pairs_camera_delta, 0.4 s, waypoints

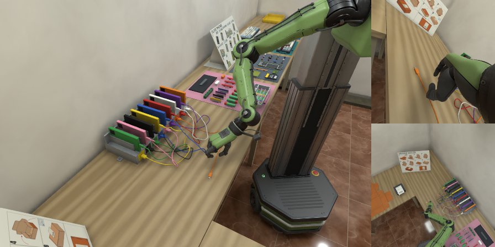R 124 140 996, -17 76 63, -93 9 -36, 13, tips 17 27 106, 17 67 108, 6 43 74, -10 41 66. Base. Camera 789, -2 -78 -63

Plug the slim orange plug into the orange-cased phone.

position x=-6 y=+16 z=-3 rotation rx=-15.0 ry=+18.8 rz=+9.8 grip=+1 thumb thumb_x=-1 thumb_y=+1 thumb_z=+0 index index_x=+0 index_y=+0 index_z=+0 middle middle_x=+0 middle_y=+0 middle_z=+0 ring ring_x=+0 ring_y=+0 ring_z=-1
